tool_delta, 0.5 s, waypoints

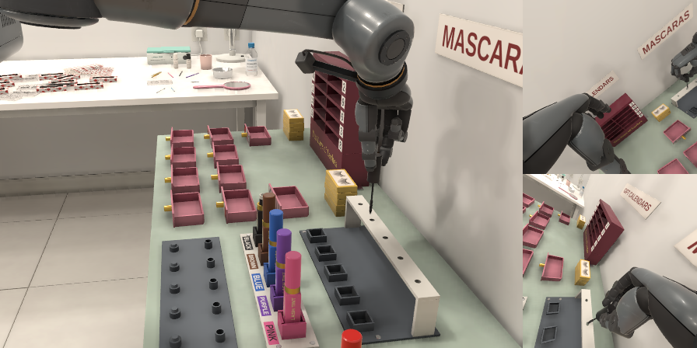R 167 285 738, 1 100 0, 46 0 89, 11, tips 17 30 123, 24 57 125, 6 59 124, -13 40 58. L -25 58 1043, 0 100 0, -99 0 -12, 96, tips 17 13 122, 29 -106 123, 6 -107 125, -18 -107 121. Base. Camera 448, 0 39 92, 100 0 0

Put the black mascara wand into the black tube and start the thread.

R592471466499500474489t501512497i499493497m500495498r500502498 L500500500 B500500500
